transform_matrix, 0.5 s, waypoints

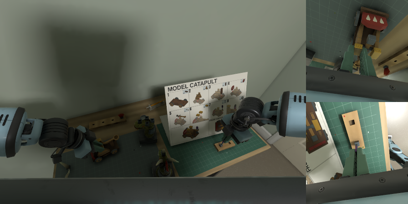R 381 -331 80, 1 0 -100, -96 -29 -1, 3. L 345 225 86, 20 -35 -92, 86 51 -1, 14. Base. Camera 87 -1 643, 68 0 -73, -1 -100 0
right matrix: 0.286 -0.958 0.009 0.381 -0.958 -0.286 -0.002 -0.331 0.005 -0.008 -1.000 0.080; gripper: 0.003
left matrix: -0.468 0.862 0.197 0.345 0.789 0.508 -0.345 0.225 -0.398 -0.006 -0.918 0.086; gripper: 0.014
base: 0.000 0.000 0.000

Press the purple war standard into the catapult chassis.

right matrix: 0.288 -0.958 0.008 0.381 -0.958 -0.288 0.006 -0.321 -0.003 -0.010 -1.000 0.120; gripper: 0.000
left matrix: -0.465 0.864 0.193 0.345 0.791 0.504 -0.347 0.225 -0.397 -0.009 -0.918 0.088; gripper: 0.029
base: 0.000 0.000 -0.001
